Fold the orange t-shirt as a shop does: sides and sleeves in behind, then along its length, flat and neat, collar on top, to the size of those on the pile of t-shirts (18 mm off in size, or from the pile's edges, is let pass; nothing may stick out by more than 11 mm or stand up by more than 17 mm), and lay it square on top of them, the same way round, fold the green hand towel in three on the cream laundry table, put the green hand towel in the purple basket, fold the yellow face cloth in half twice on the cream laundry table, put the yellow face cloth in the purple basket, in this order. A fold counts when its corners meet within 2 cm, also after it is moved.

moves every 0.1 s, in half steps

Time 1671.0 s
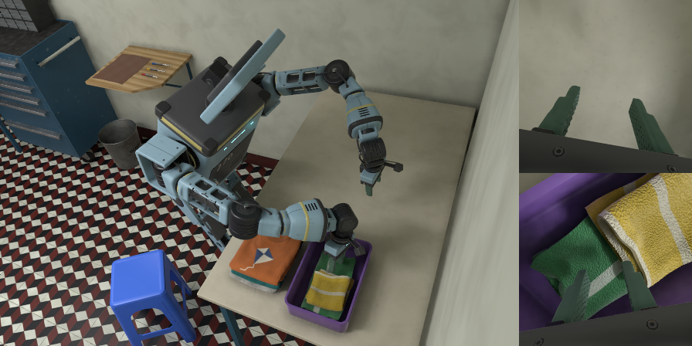C545 R520828450485597483436477427039e453755450 L564808518509599513445515418060e539726580

R497500505497530505503
R496500503499530504500
R497500505498530502500
R497500505496530503500
R496500503497530505500
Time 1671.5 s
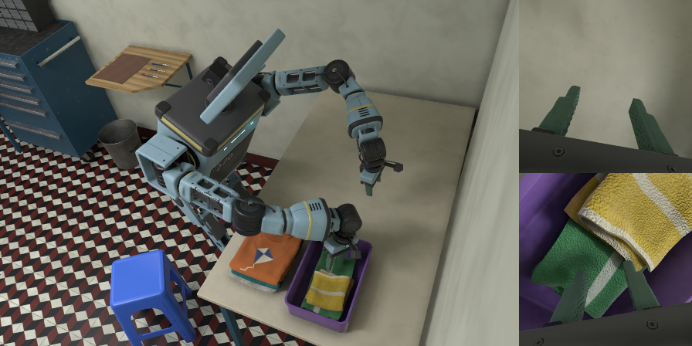C545 R519828451477596486419473449042e456756454 L564808518509599513445515418060e539726580

R494502501498530502500
R493506497498528500503
R493512495500528500500
R493516495500526500500
R493516495500514500500
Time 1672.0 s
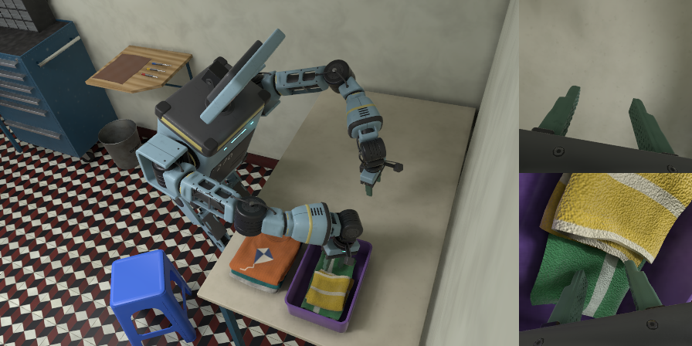C545 R517831450473596491408472471045e457759455 L564808518509599513445515418060e539726580

R497514496500504500500
R498512498
R500510500
R500506500
hold
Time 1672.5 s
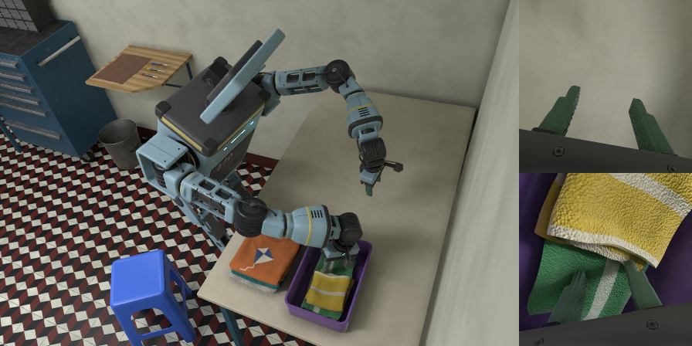C545 R517833449473596492408472472045e456760456 L564808518509599513445515418060e539726580

hold
R500500500499500504500
R500502500499500506503
R498502502500500502500
R496502499501500496504
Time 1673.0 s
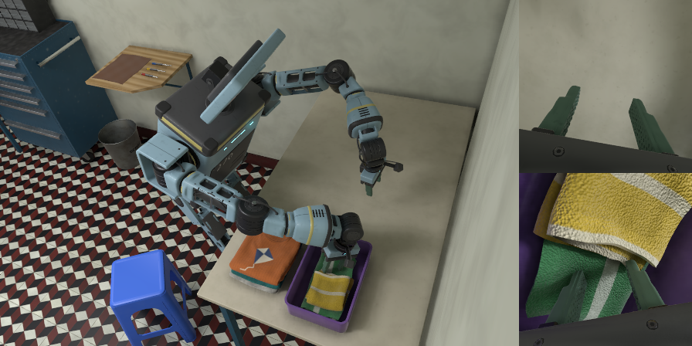C545 R516833450471595491409470472052e458761457 L564808518509599513445515418060e539726580

hold
R496500499501500496503
R496500499501500496500
hold
R498502500500500498500
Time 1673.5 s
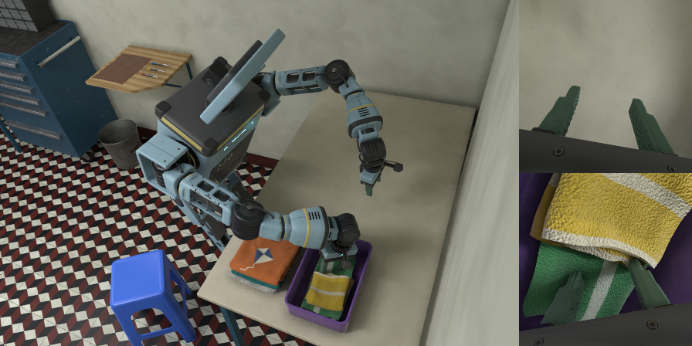C545 R516833449475596492408474471055e455760453 L564808518509599513445515418060e539726580

hold
hold
hold
R498500498502500500504
R496500499502500498500
hold
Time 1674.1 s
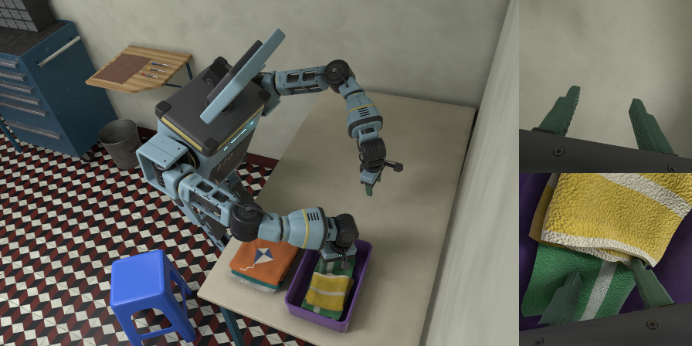C545 R515833449476597493408475471059e453760451 L564808518509599513445515418060e539726580

hold
R500496500
R500492500
R502486500
R502482502
